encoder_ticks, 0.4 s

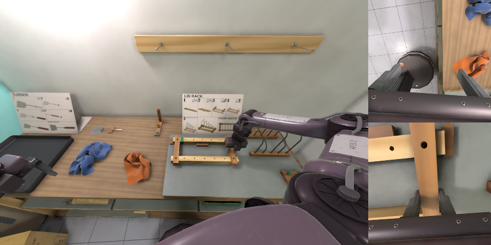R joints 70 79 -99 92 -60 -6 127, 400 -467 54, 3 -2 -100, -41 -91 0, 31. L joints 154 62 -146 120 -81 24 -166, 399 325 326, 0 0 -100, 84 -54 0, 110. Torso joints 765. Base. Camera 130 -33 719, 65 -28 -70, -39 -92 0
2842,2946,925,3098,1369,1975,3489,31,3801,2749,391,3412,1125,2325,154,110,765,0,0,2048

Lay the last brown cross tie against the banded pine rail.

2837,2932,924,3079,1366,1985,3485,0,3801,2749,391,3413,1125,2325,154,110,765,0,0,2048
